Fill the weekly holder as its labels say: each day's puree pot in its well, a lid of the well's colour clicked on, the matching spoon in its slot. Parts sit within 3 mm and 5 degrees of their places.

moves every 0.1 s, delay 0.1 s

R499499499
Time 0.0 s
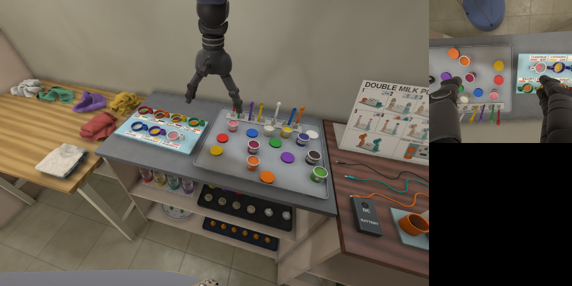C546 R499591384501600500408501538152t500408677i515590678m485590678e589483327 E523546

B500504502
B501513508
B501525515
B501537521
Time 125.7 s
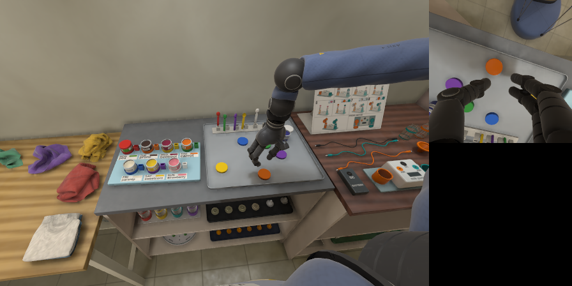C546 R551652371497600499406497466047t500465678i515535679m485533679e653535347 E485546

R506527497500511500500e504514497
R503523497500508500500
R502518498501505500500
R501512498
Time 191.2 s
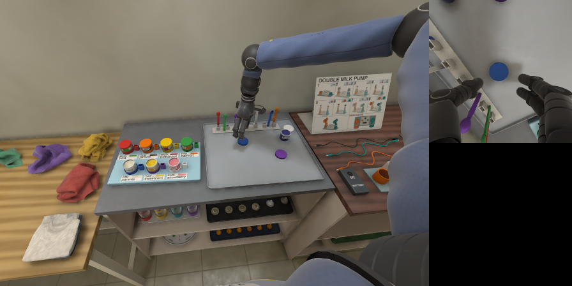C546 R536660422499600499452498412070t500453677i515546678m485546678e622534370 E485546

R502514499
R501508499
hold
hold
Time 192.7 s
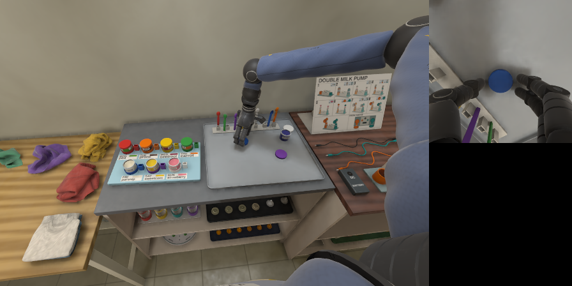C546 R537671422499600499449499414061t500457677i515541678m485541678e622541370 E485546

R499502498t500505500i500494500m500495500
Rt500505500i500494500m500495500
Rt500505500i500494500m500495500
R500499499t500501500i500494500m500495500
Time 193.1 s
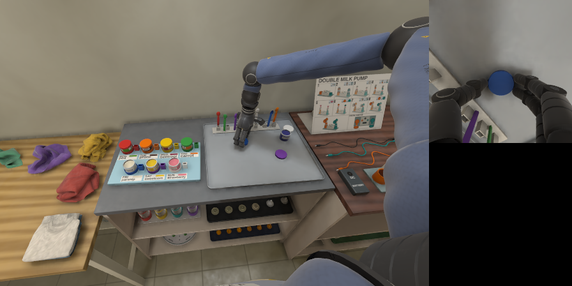C546 R537673422499600499449499414050t500463677i515535678m485536678e621541371 E485546

Rt500502499i500498499m500499500
Rt500505499i500497499m500498500
Rm500499499
Ri500497499m500498499
Rm500497499
hold
R499498499
hold
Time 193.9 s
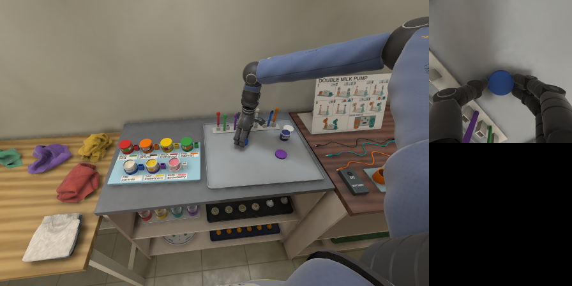C546 R537673422499600499449499414048t500464677i515534678m485535678e621541371 E485546

hold
R499498499
R499497499
R499495499
R500494498
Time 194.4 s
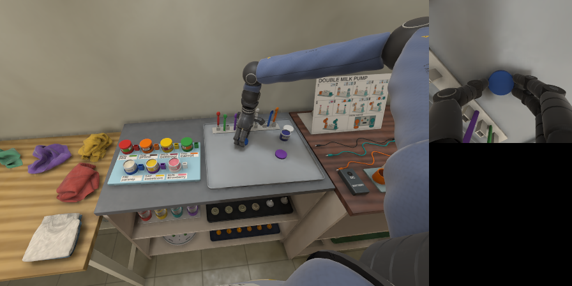C546 R537673422499600499449499414048t500464677i515534678m485535678e621541371 E485546

hold
Rt500503499i500497500m500498500
Rt500502500i500497500m500498500
Rt500503501i500496501m500496501
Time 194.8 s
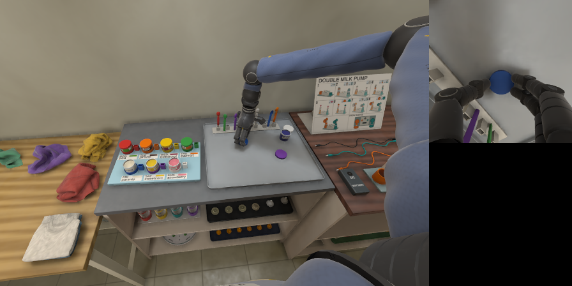C546 R537672422499600499449499414040t500469676i515530678m485532677e622541370 E485546

R499498499t500493501i500506501m500505501
Rt500485500i500514500m500512500
R499499499t500483500i500515500m500513500
Rt500493500i500508500m500507500
Ri500502500
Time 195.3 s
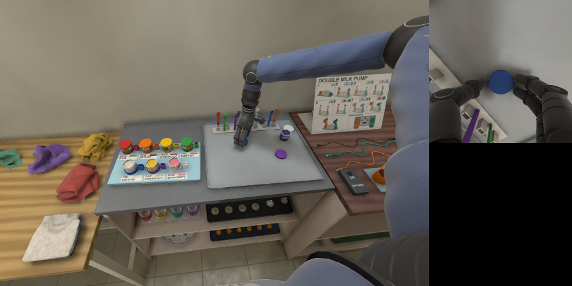C546 R537672422499600499449499414061t500456677i515541678m485540678e622541371 E485546

Rt500502500i500499500
Rt500502500
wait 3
R499501498t500505500i500495500m500495500
R498504498
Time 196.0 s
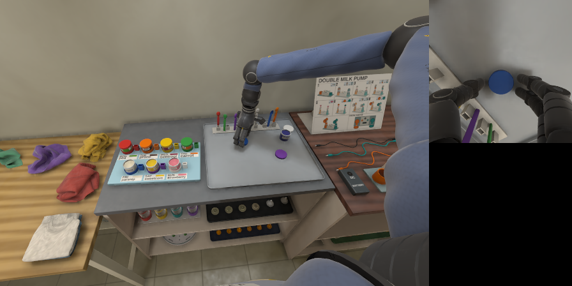C546 R537672422499600499449499414063t500457677i515542678m485542678e622541370 E485546

Rt500505500i500495500m500495500
R499500499t500505500i500495500m500495500
Rt500505500i500494500m500495500
Rt500506500i500494500m500495500
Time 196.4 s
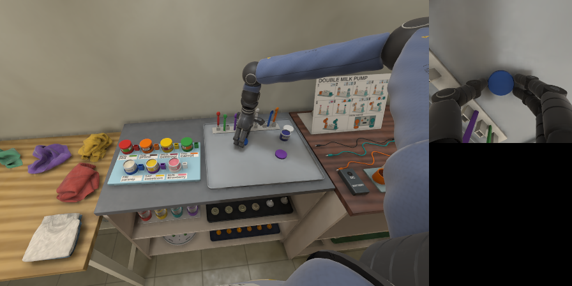C546 R537673422499600499449499414051t500462677i515536678m485536678e621541371 E485546

Rt500501500i500499500m500499500
Rt500504499i500498499m500498499
Rt500505499i500497499m500497499
Ri500496499m500496499
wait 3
R499498499
hold
R499497499
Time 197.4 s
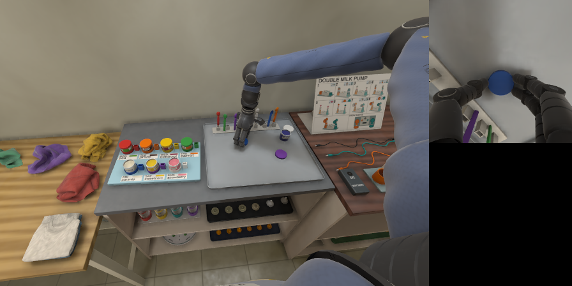C546 R537673422499600499449499414048t500464677i515534678m485535678e621541371 E485546

R500495498
R500494498
hold
hold
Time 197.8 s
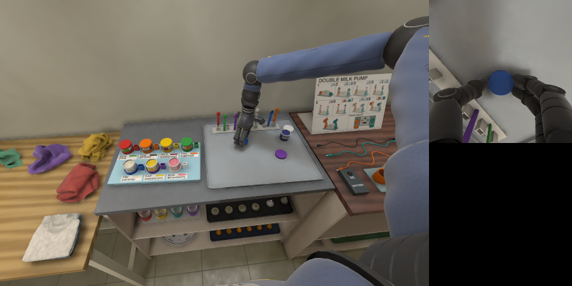C546 R537672421499600499449499414048t500464677i515534678m485535678e622541371 E485546

R499498499
hold
hold
hold
R500498499
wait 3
R499489499
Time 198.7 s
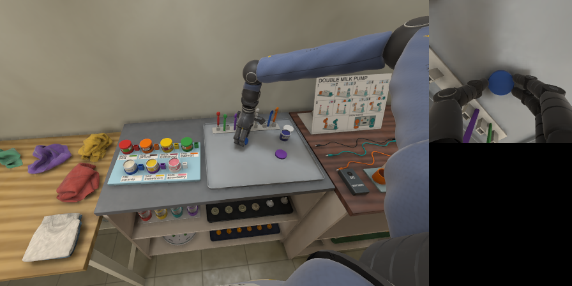C546 R537672422499600499449499414048t500464677i515534678m485535678e622541370 E485546

R498479498
R494468496500498500500
R488463494499496499500e494481501
R476462491499494499500e485478505
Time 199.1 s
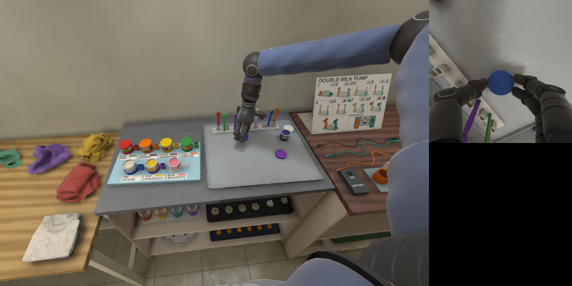C546 R535662421499600499451499413048t500464677i515534678m485535678e623537369 E485546

R465465488500494500500
R457471485500494500500
R454479482500494499500
R450484482500493500500e465491514
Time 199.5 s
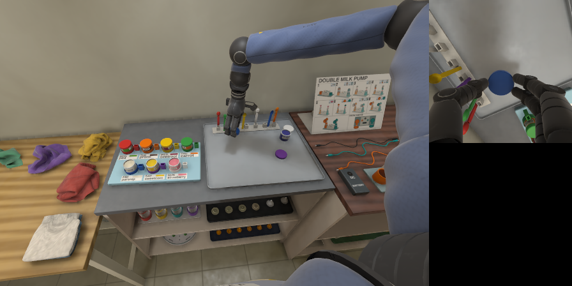C546 R521649416500600499459499409048t500464677i515534678m485535678e616529372 E485546

R450489481499493500500e463492514
R449492481499494500500e462496514
R449495481500494500500e458489512
R448497480500494501500e453483510
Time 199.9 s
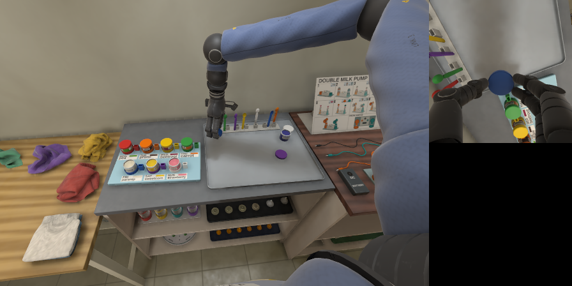C546 R499645408500600499468499405048t500464677i515534678m485535678e599525378 E485546

R449497480500494501500e454489509
R450498481500494500500e457498509
R450498481500494500500e457502508
R449498481500494501500e457503507
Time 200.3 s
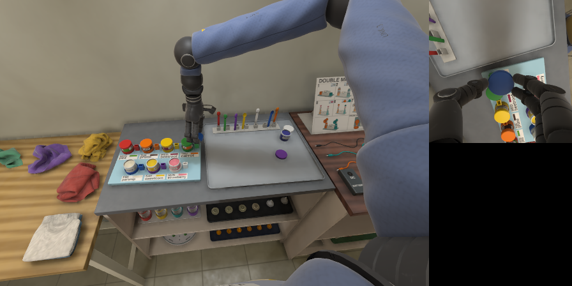C546 R478645400501600499477499403048t500464677i515534678m485535678e579519382 E485546

R449499480500493501500e456502505
R449499480500493501500
R450499481500494500500
R450499481500494500500
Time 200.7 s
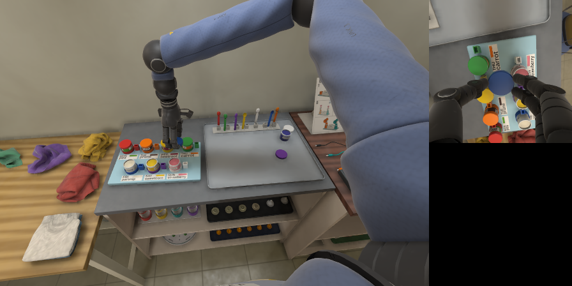C546 R456644392500600499487499401048t500464677i515534678m485535678e559519384 E485546

R450500481500494501500e453502498
R449500480500494501500e452501496
R449500481501494501500
R450502481501494501500
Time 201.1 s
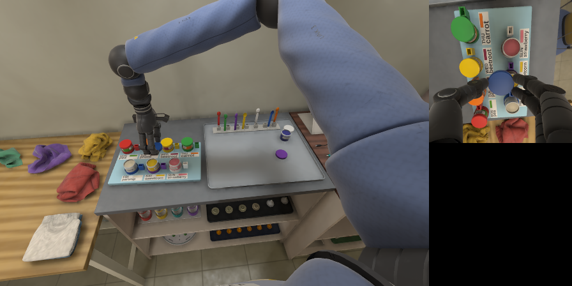C546 R434645384500600498496498400048t500464677i515534678m485535678e538520383 E485546

R452504481500494500500
R458505484500495500500
R464506486500496501500
R472507489500496501500
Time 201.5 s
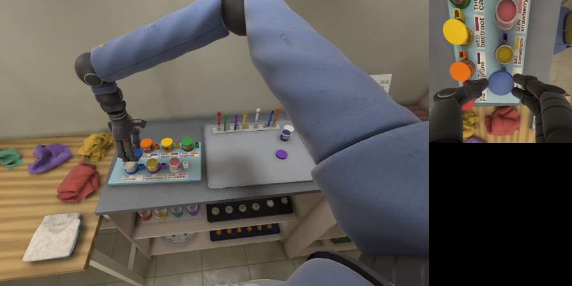C546 R415647377501600499504499400048t500464677i515534678m485535678e518523380 E485546

R479508491e477507494
R488508494501499500500
R494507496
R498504498
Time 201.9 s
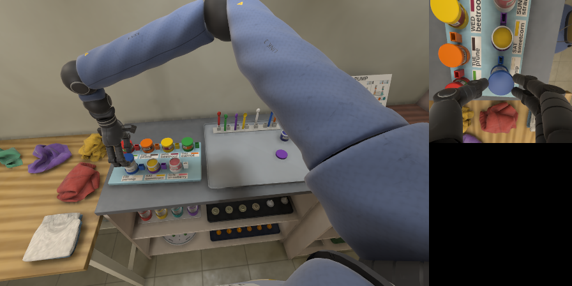C546 R407651374501600499507499400048t500464677i515534678m485535678e508525377 E485546

R500501499500500501500
hold
hold
hold
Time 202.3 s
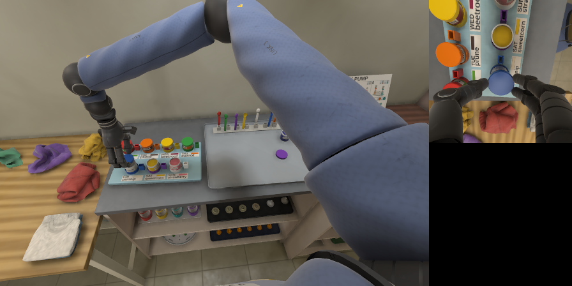C546 R407652374500600499507499400048t500464677i515534678m485535678e508526377 E485546

hold
R499499500
hold
hold
hold
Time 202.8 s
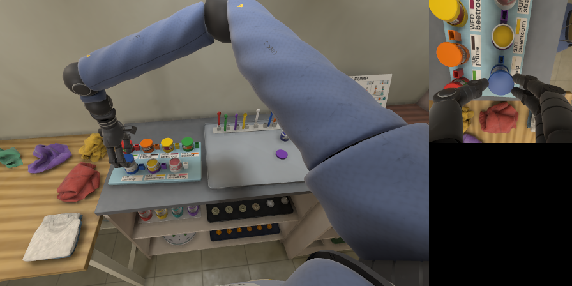C546 R407652374500600499507499400048t500464677i515534678m485535678e508526377 E485546

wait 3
R499505500
R499510500501500500500
R500512499
R500509499501500500500
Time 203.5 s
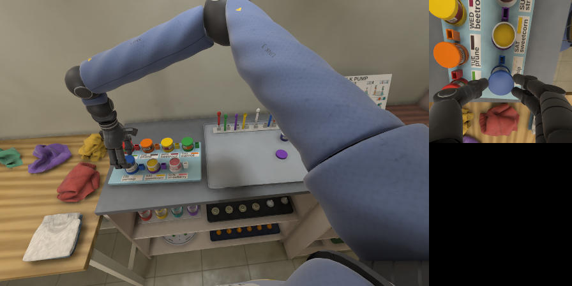C546 R407655374500600499507499400048t500464677i515534678m485535678e508528377 E485546

R499508499
R499506498
R499505498
R499504499
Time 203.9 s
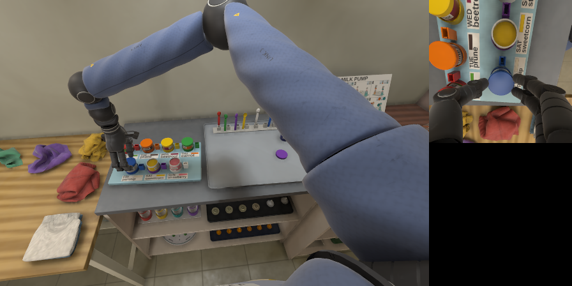C546 R407659374500600500507500400048t500464677i515534678m485535678e507530378 E485546

hold
R499500499
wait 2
R500499498t500504499i500497500m500497500
Rt500501500i500499500m500499500
Rt500499500i500501500m500501500
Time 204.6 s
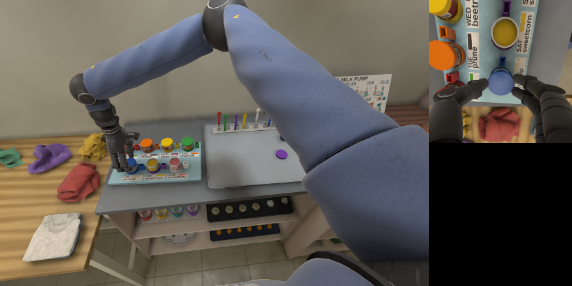C546 R407660374500600500507500400048t500464677i515534678m485535678e507531378 E485546

R499498499t500498500i500502500m500502500
R499497499t500497500i500504500m500504500
R499495499t500496500i500505500m500505500
R500490500t500491500i500510500m500509500
R499486504i500508500
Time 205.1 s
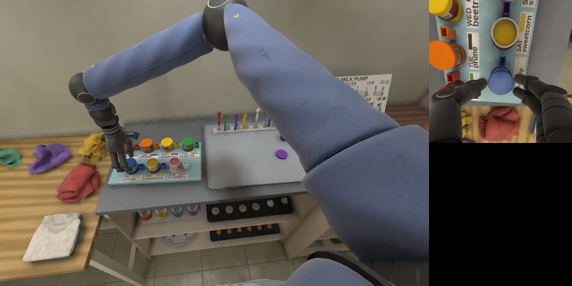C546 R407659374500600500507500400055t500461677i515538678m485538678e507531378 E485546

R498488516
R498493526
R498498524
R498501517e494501498
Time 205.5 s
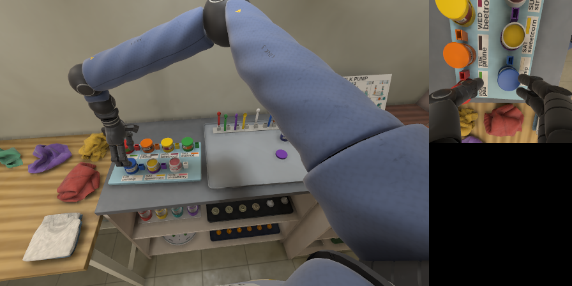C546 R407655381500600500507500400069t500453677i515545678m485545678e508529378 E485546

R499506507
R500509501
R500511498
R499512499
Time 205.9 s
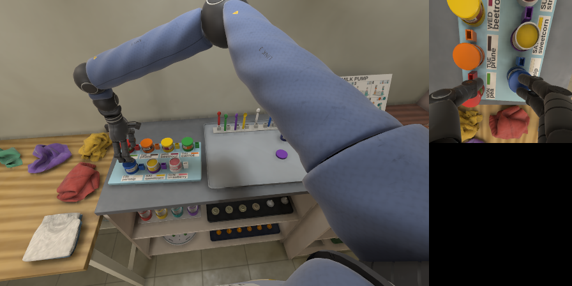C546 R406657386500600500507500400070t500453677i515545678m485545678e507529377 E485546

R499516499
R499519499
hold
R500517499
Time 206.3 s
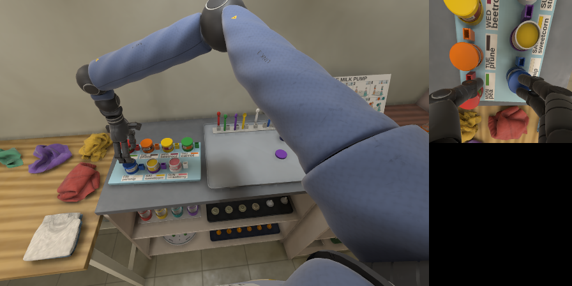C546 R406659387500600497507497400069t500453677i515545676m485545677e506532379 E485546

Rm500502502
Ri500502503m500502503
R500514498m500502503
R500506498
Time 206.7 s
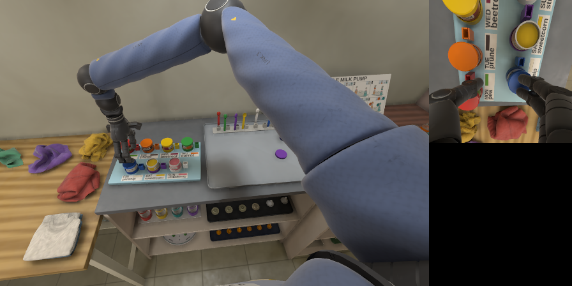C546 R406659387500600495507495400069t500453677i515545676m485545676e506532379 E485546

R502497498i500502503m500503503
R515489499i500502503
R532484500
R547484501i500499499m500499499e543483510
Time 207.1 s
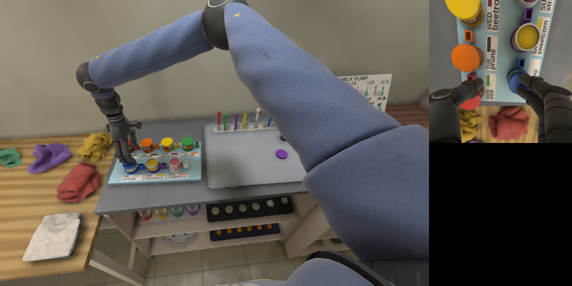C546 R409657386500600498507498400071t500453677i515547680m485547680e510530378 E485546

R554489502m500498498
R556494503i500499498
R555497503
R555498504e548494505
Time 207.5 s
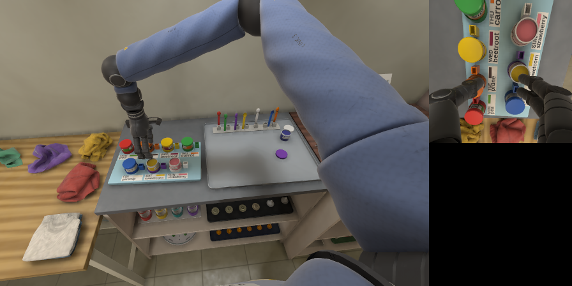C546 R430652388499600500507500400070t500453677i515546679m485546678e531523383 E485546

R554498503
R555498503
R555499503499500499500
R556499503e550499498
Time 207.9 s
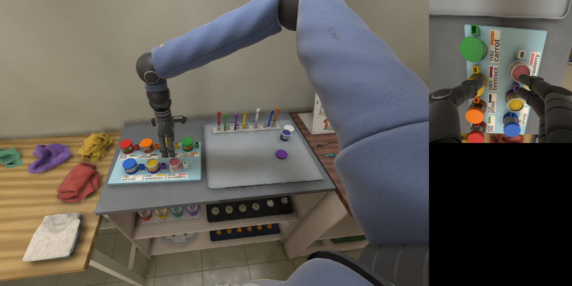C546 R454652390499600500507500400070t500453677i515546678m485546678e554521385 E485546

R555499503e549497495
R555499503e550497493
R556499503
R554498503
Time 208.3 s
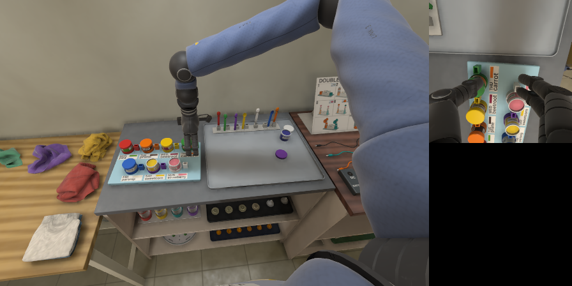C546 R479652391499600500507500400070t500453677i515546678m485546678e577520382 E485546

R556499503e549502487
R555499503e549499484
R555499503
R555498503
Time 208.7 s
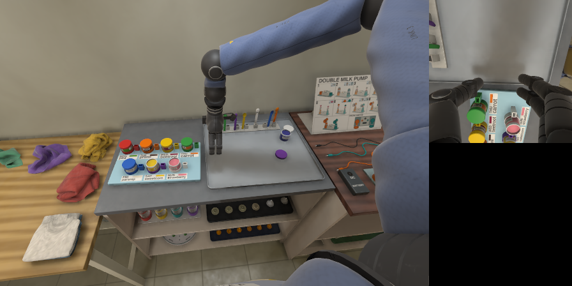C546 R503652393499600499507499400070t500453677i515546678m485546678e599519377 E485546

R556499503e548504479
R556499503e546503477
R555498503e545504475
R555500502e544507474
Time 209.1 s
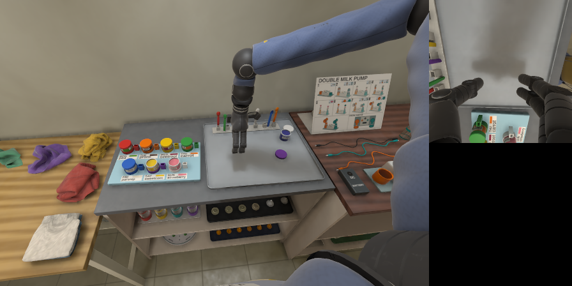C546 R527652396499600499507499400070t500453677i515546678m485546678e621520367 E485546

R556501503
R554502503500500499500
R555504503e537511472
R555507503e539519470
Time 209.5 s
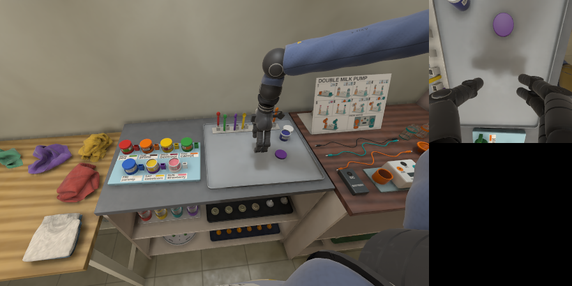C546 R551653397499600499508499400070t500453677i515546678m485546678e641524355 E485546

R553510503e537528471
R546515501
R537518501
R524519501
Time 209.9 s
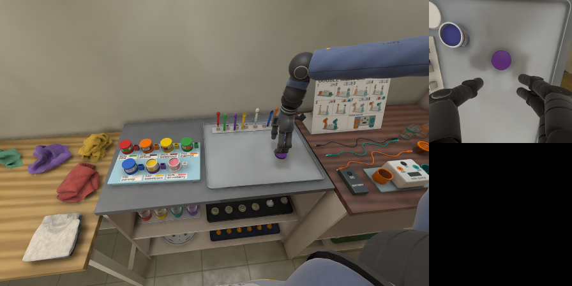C546 R576659399499600499507499400070t500453677i515546678m485546678e658534341 E485546

R514518500
R507514500
R503509499
R500503499e501507500
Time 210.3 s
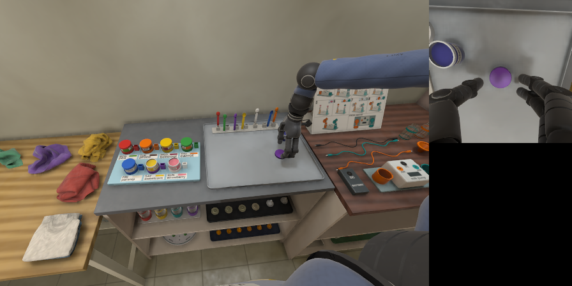C546 R582666400500600499507499400070t500453677i515546678m485546678e659537340 E485546

R499500498
R499499498
hold
hold
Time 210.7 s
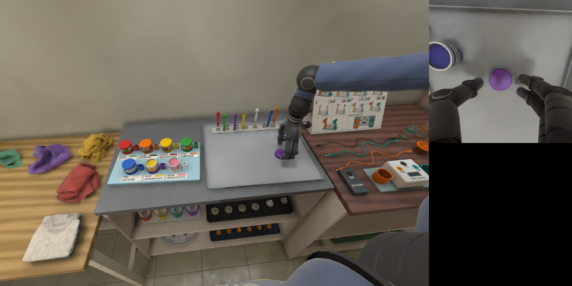C546 R582668400500600499507499400070t500453677i515546678m485546678e660539340 E485546

hold
hold
R499498498
hold
hold
R499498499
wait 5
R499504499t500505499i500495500m500495500
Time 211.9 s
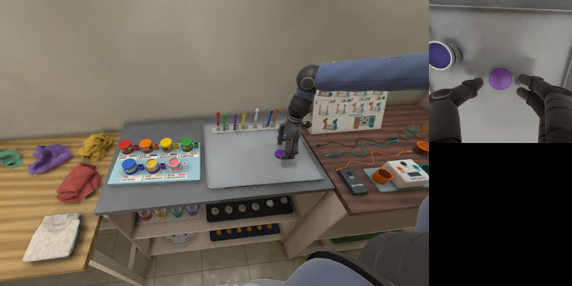C546 R582668400500600499507499400070t500453677i515546678m485546678e660539340 E485546

R499509499e498511503
R499511499t500505500i500495500m500495500e501515501
R499511499t500505500i500495500m500495500e499514502
R500507498t500505500i500495500m500495500e501508500
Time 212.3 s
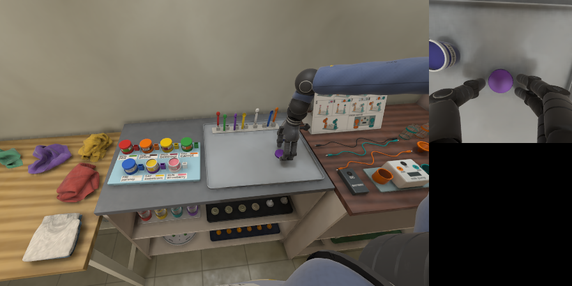C546 R581673400500600499508499400059t500459677i515540678m485540678e659543340 E485546

R500502498t500505500i500495500m500495500e500503500
R499500499t500505500i500495500m500495500e500502500
R499499499t500505500i500495500m500495500e500503500
Rt500499500i500495500m500501500
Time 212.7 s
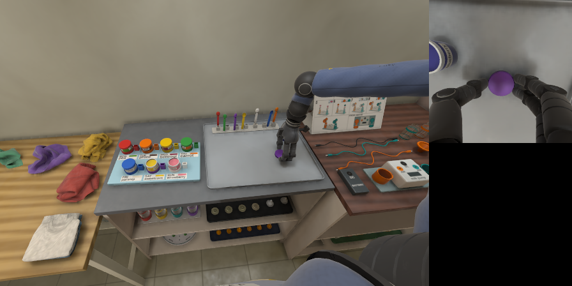C546 R582673400500600499507499400050t500463677i515536678m485536678e659543341 E485546

Rt500501500i500499500m500499500
Rt500505499i500498499m500497499
hold
hold
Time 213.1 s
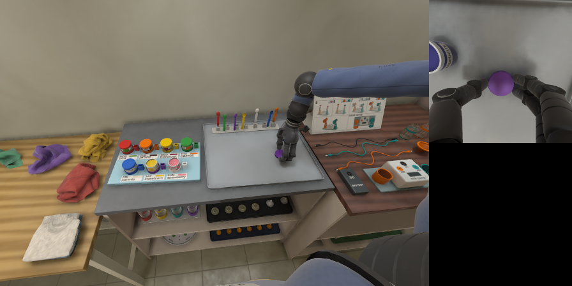C546 R582674400500600499507499400049t500464677i515534678m485536678e660544340 E485546

hold
R499498499i500497500
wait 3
R499497499
hold
R499495499
R500494498
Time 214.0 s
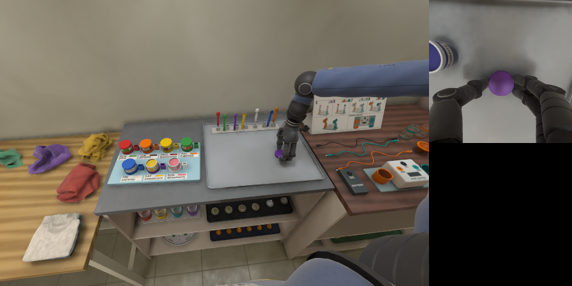C546 R582673400500600499507499400048t500464677i515534678m485536678e660543340 E485546

hold
hold
Rt500503499i500497499m500497500
Rm500497500
